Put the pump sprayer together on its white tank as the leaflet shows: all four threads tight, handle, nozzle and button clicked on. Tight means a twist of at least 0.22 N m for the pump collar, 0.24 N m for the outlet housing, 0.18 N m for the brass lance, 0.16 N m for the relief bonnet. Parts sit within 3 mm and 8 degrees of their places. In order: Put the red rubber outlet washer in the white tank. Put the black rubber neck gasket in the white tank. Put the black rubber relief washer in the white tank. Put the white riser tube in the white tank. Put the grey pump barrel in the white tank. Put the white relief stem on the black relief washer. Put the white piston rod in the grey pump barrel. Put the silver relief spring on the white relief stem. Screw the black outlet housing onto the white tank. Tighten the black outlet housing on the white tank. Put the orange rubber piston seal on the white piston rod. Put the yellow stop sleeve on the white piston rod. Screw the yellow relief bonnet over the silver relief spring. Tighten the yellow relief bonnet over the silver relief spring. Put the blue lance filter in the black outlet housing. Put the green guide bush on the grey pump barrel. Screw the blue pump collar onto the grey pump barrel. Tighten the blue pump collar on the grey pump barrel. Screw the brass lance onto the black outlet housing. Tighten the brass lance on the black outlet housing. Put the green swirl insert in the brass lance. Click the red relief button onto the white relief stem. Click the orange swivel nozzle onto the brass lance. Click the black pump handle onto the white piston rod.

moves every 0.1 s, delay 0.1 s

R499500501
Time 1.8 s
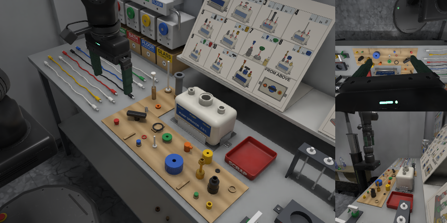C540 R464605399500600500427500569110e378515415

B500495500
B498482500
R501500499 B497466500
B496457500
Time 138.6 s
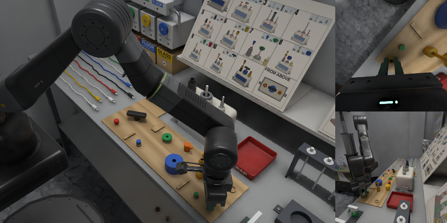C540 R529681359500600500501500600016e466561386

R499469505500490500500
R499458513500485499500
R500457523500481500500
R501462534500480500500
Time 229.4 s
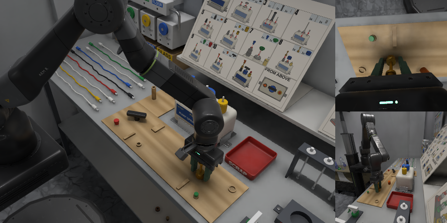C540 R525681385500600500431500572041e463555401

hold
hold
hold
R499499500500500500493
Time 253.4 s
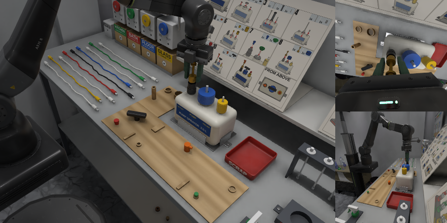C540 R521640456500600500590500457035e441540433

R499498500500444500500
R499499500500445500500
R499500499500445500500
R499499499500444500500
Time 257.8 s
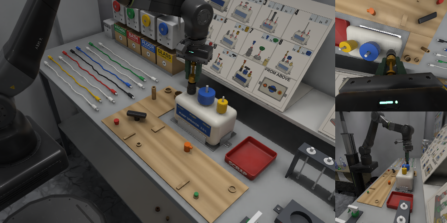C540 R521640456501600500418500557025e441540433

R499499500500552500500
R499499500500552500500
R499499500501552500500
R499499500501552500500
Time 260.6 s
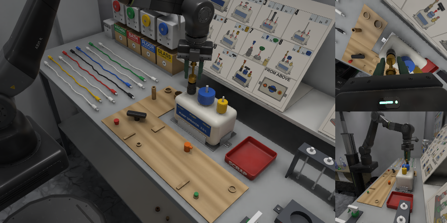C540 R522636456500600500599500487034e441540433

R498453496500499500500
R499468481500497500500
R499490465500496500500
R499512457500496500500
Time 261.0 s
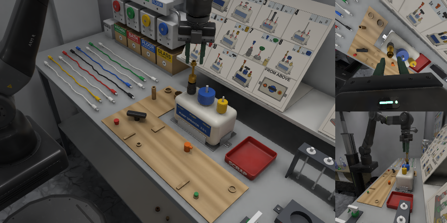C540 R521621448500600500600500491034e435534427

R499524456500497500497
R498529456500497500500
R498529456500497500500
R498529456500497500500
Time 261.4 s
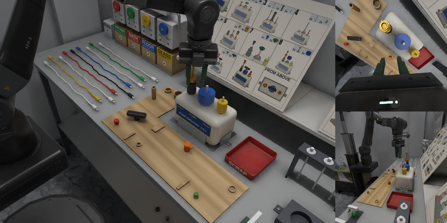C540 R521631432500600500600500495034e437534422

R499529456500497500496
R499529456499497500500
R498529456499497500500
R498529456500497500500
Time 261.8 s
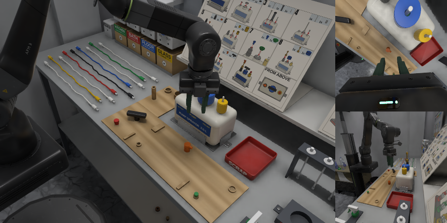C540 R521645411500600500600500500030e443537413

R498529456500497499500
R499528457499497499500
R498529457499496500500
R499529456500497500500
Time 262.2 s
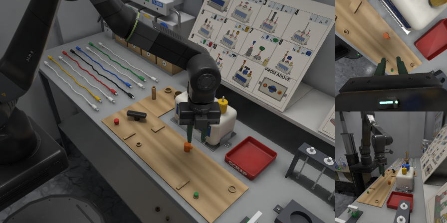C540 R521657395500600500600500504030e448540407

R499529456500497500497
R499528457500497500500
R499527458499497499500
R498523465499497499500
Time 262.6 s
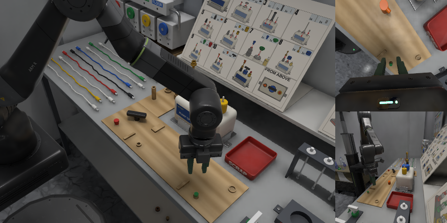C540 R521669376499600500600501509030e456547397

R498517474
R499509486
R499502496500500500500
R499499500
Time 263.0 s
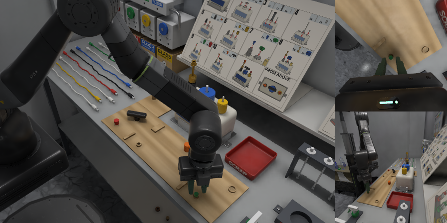C540 R521676367500600500599500511027e460552391

hold
R499499500
hold
hold
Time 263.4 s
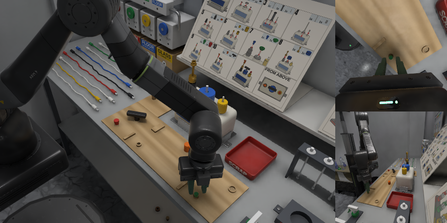C540 R521676367500600500599500511027e460552391

hold
R499506500
R498512499
R498512499
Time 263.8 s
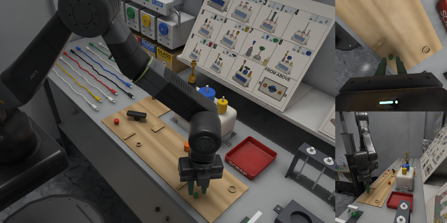C540 R521678367500600500599500511027e461553390

R499508500
hold
hold
R499499500500500500493
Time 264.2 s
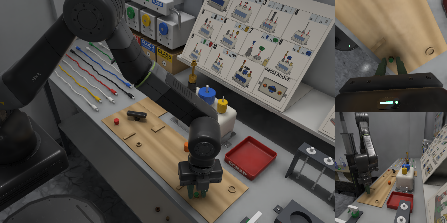C540 R521681367500600500599500511027e462554390

hold
hold
hold
R499499500500500500493
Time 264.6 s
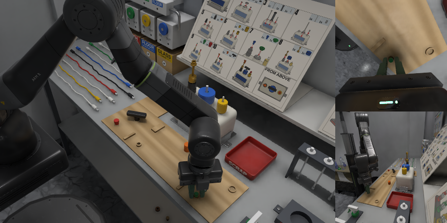C540 R521681367500600500599500511020e462554390

hold
R499499500500500500495
hold
hold
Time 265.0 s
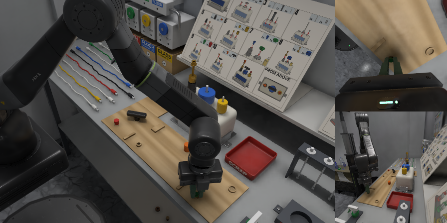C540 R521681366499600500599501511012e462554390

hold
R499487500500500499496
R499474502500498499500
R499464510500493500500
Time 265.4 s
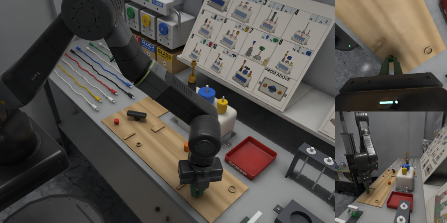C540 R521677366500600500599500512012e461553390

R499462520500488501500
R499463532500485500500
R499466542500484500500
R499468546500485500500
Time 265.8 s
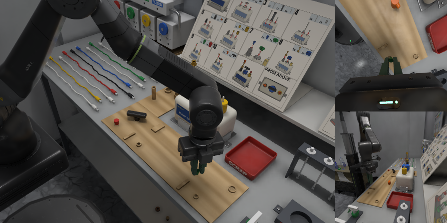C540 R521662377500600500596500529012e453545395

R500469546500485500500
R500470546500484500500
R500470547501484500500
R499470547501485500500
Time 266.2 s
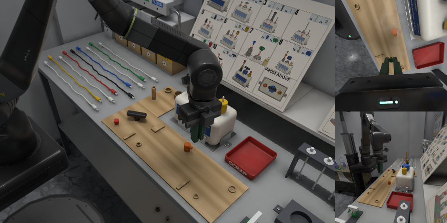C540 R521648399500600500585500553012e445537408

R499470546500485500500
R499470546500485500500
R499469546500485500500
R499469546501485500500
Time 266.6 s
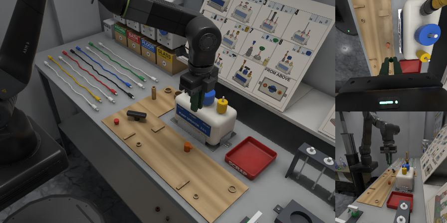C540 R521637416500600499573500568012e440534414

R499470546501484501500
R499470546500484501500
R499470546500485500500
R499470546500485500500
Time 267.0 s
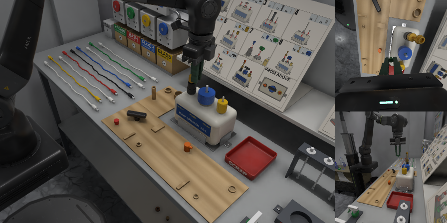C540 R522624436500600499555501583012e436533421

R499471544501485500500
R499481538501485500500
R499491528500488500500
R499498515500493500500
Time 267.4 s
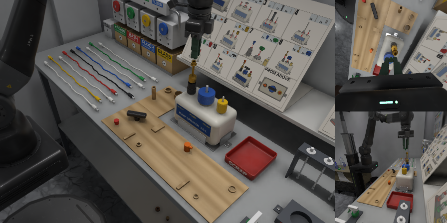C540 R522614455500600499534501594012e435535429

R499499505
hold
hold
hold
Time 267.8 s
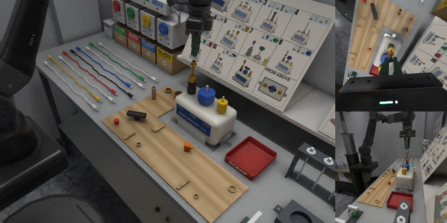C540 R522614456500600500532500595012e435535430

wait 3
R499507500
R498514500
R498513500
R498507500
R499506500
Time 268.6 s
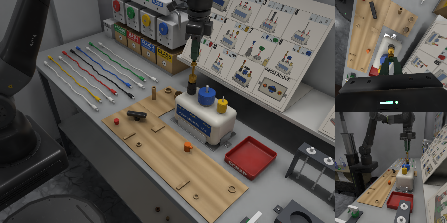C540 R522618456500600500532500595012e436536430

R499506500
R499504500
hold
hold
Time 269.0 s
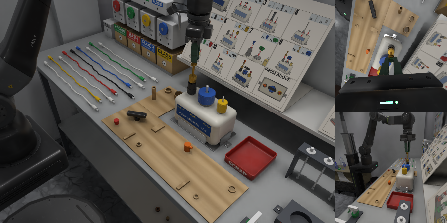C540 R522621456500600500532500595012e437536431

R499500499500500500514
R499500499500500500509
hold
hold
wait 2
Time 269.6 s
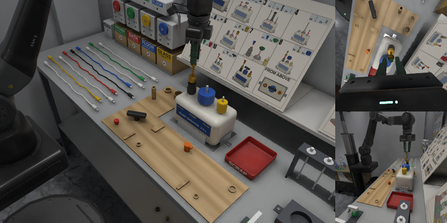C540 R522621456500600500532500595021e437536431

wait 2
R493486500500496500500
R486477498500493500504
R471487496500491499500
R459508494500490500505
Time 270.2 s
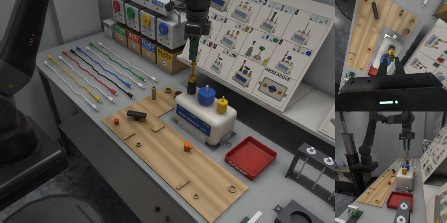C540 R519616456500600500527500596021e434534430

R453520493500490500500
R454525493500491500507
R454527493500491500500
R454527493500491500500
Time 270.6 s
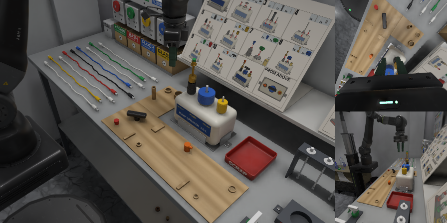C540 R499625453500600500512500599028e419525425

R454527493500492500500
R454527492500492500503
R454527492500491500500
R455527493500491500500
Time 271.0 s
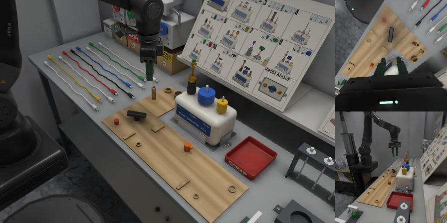C540 R480637450501600500499500600031e410521423

R456528493500491501500
R458531493500491501503
R463536494500492500500
R468541495500493500500
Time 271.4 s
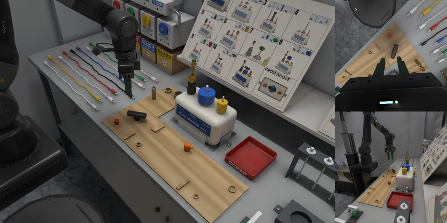C540 R464648447500600500487500599034e407520423

R476545496
R483546497500498500500
R490540499
R495530499
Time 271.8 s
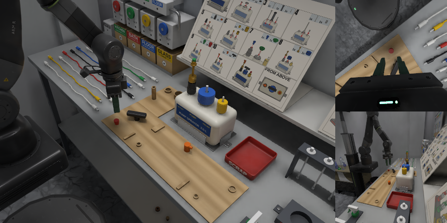C540 R453669446500600499480501598034e417527436

R498516499
R499505499
hold
hold
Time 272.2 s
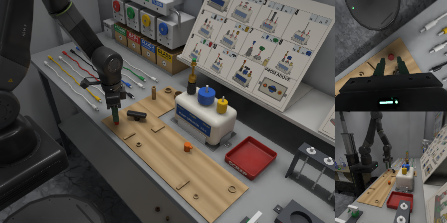C540 R452675445500600499480501598034e420530439

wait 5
R500500499
hold
hold
R500500500
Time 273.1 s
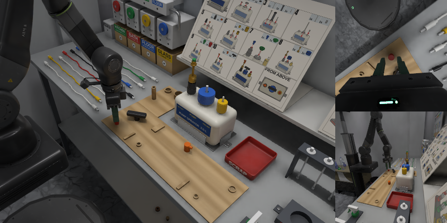C540 R452675445500600500480501598034e420530439

hold
R499501500
R499507499
R499513499
R499513499
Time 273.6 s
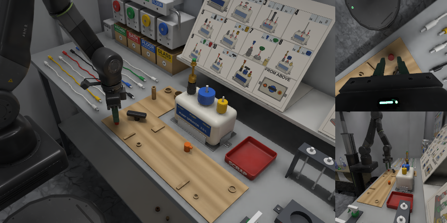C540 R452677445500600500480501598034e423532441

R500508500501500500500
R499504500
hold
hold
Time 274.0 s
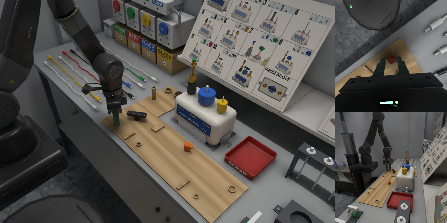C540 R452681445500600500480500598034e424534442

R500499499500500500493
hold
hold
hold
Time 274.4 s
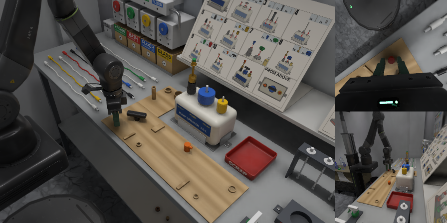C540 R452681445500600500480500598027e425534442

R499499500500500500493
hold
R499500500500500500493
hold
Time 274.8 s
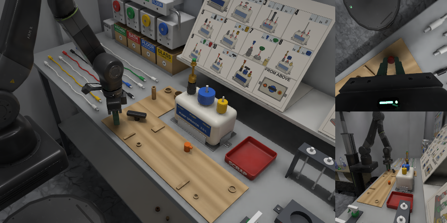C540 R452681445500600500480500598019e424534442

R499500500500500500493
R500500500500500500504
hold
hold
R499500499
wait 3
R505486499500502500500
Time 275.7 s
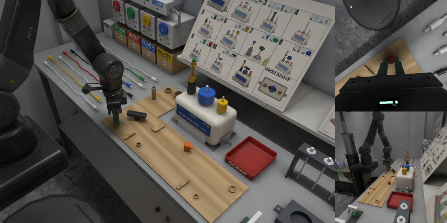C540 R452681445500600500480500598019e424534442

R513473497500504500500
R527467494500505500500
R540470493500505500500
R547473492500505500500
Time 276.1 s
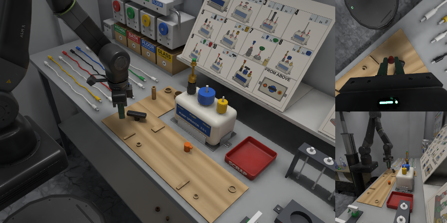C540 R463669444500600501487499599019e421528432

R549476492500505500500
R549476492499505499500
R549476492499506499500
R548476492500506500500
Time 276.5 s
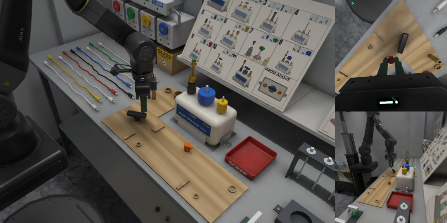C540 R484658440500600500495500600019e426529427

R549476491500505500500
R549476491500505499500
R548476492500505499500
R548476492500505500500
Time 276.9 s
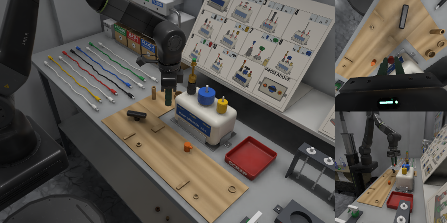C540 R505648437500600500502500600019e434532424

R548476492500505500500
R549476492500506499500
R548476492500506499500
R548476491500505500500
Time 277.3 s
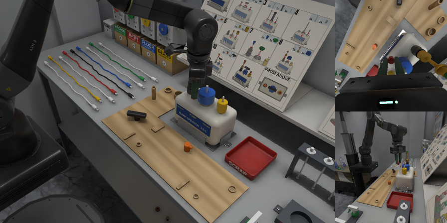C540 R527638433500600500511500599019e444539422

R546477492500505500500
R539480494500504499500
R529485495500503499500
R515491497500502499500
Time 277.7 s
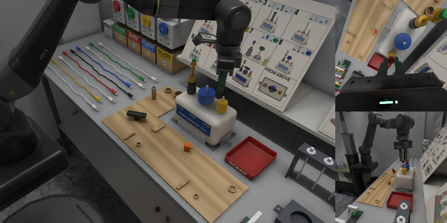C540 R543630430500600500516500599019e452546422

hold
hold
hold
hold
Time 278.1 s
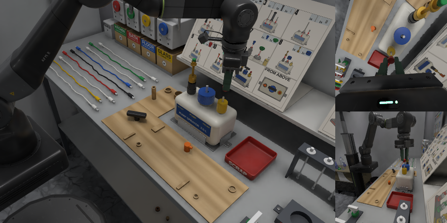C540 R545629430500600500517500598019e455549422

hold
hold
hold
hold
R498498500
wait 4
R498499500
hold
hold
hold
R498509501
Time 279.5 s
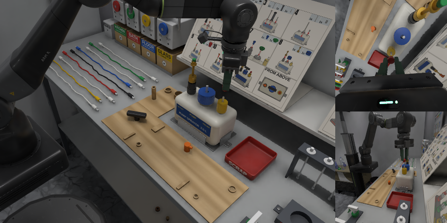C540 R545629430500600500517500598019e455549422

R498519501
R498518500
R498510500
R498507500
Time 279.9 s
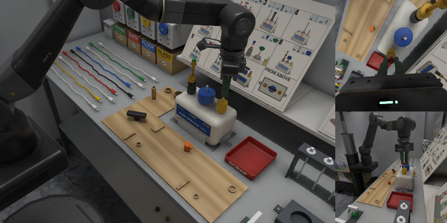C540 R545636430500600500517500598019e456550422

R499508500
R499507500
R499506500
hold
